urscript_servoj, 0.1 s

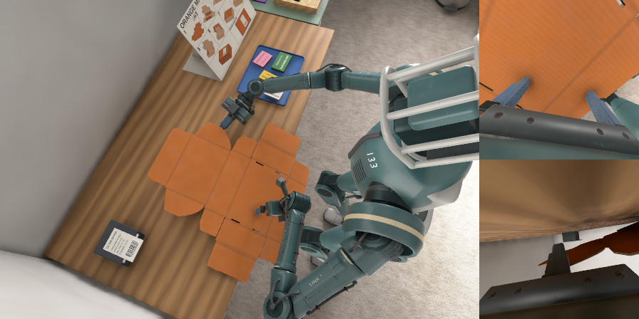R joints 48 24 -52 61 114 -42 102, 626 -50 49, 39 85 -35, -92 39 -7, 0. L joints 51 54 -87 137 34 -86 20, 328 172 4, 34 0 -94, -85 -43 -31, 110. Torso joints 373. Base. Camera 266 474 1171, 20 -35 -91, -93 -37 -6
servoj([0.8292, 0.4267, -0.9103, 1.0714, 1.9831, -0.7251, 1.7757]) # right
rq_move(255) # right
servoj([0.8904, 0.9360, -1.5104, 2.3882, 0.5937, -1.4924, 0.3460]) # left
rq_move(0) # left
set_torso([0.373])
set_base([0.000, 0.000, 0.0000])

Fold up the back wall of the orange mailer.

servoj([0.7904, 0.3025, -0.8039, 0.9494, 2.0703, -0.7413, 1.6109]) # right
rq_move(254) # right
servoj([0.8867, 0.9358, -1.5111, 2.3762, 0.6091, -1.4769, 0.3392]) # left
